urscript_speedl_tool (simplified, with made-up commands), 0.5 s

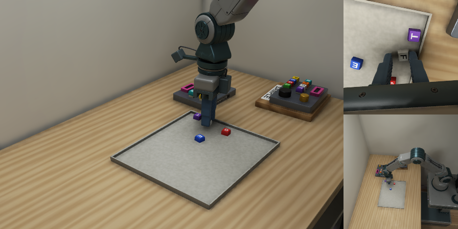R 99 475 917, 0 100 0, 39 0 92, 27. Base. Camera 1318, 1 45 89, 100 -2 0

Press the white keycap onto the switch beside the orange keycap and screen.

speedl(in_tool([0.000, -0.007, 0.003, 0.00, 0.00, 0.00]), a=5)
rq_move(193)
set_base([0.000, 0.000, 0.000])
